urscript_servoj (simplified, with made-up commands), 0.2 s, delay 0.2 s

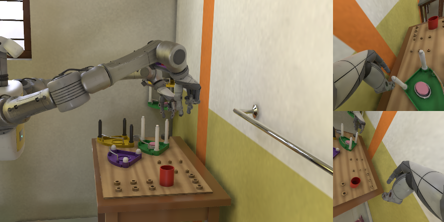R joints 99 72 -71 75 113 -73 -13, 729 -364 341, 0 0 -100, 77 64 0, 17, tips 15 27 134, 17 75 135, 7 47 80, -11 43 71. L joints 82 56 -64 72 103 -61 -13, 801 253 174, -1 -5 -100, -70 71 -3, 18, tips 15 -27 134, 16 -75 135, 7 -47 79, -11 -43 71. Torso joints 554. Base. Camera 364 -1765 663, 20 95 -22, 98 -20 3
right: servoj([1.7201, 1.2649, -1.2351, 1.3136, 1.9733, -1.2798, -0.2200])
right: rq_move(212)
right: set_thumb([0.015, 0.027, 0.134])
right: set_index([0.017, 0.075, 0.135])
right: set_middle([0.007, 0.047, 0.080])
right: set_ring([-0.011, 0.043, 0.071])
left: servoj([1.4347, 0.9793, -1.1166, 1.2563, 1.7945, -1.0723, -0.2303])
left: rq_move(212)
left: set_thumb([0.015, -0.027, 0.134])
left: set_index([0.016, -0.075, 0.135])
left: set_middle([0.007, -0.047, 0.079])
left: set_ring([-0.011, -0.043, 0.071])
set_torso([0.554])
set_base([0.000, 0.000, 0.0000])

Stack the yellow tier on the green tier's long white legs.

right: rq_move(214)
right: set_thumb([0.015, 0.028, 0.134])
right: set_index([0.017, 0.074, 0.135])
right: set_ring([-0.011, 0.044, 0.070])
left: servoj([1.4442, 0.9780, -1.1111, 1.2480, 1.7981, -1.0860, -0.2313])
left: rq_move(210)
left: set_thumb([0.015, -0.026, 0.135])
left: set_index([0.017, -0.076, 0.135])
left: set_middle([0.006, -0.047, 0.080])
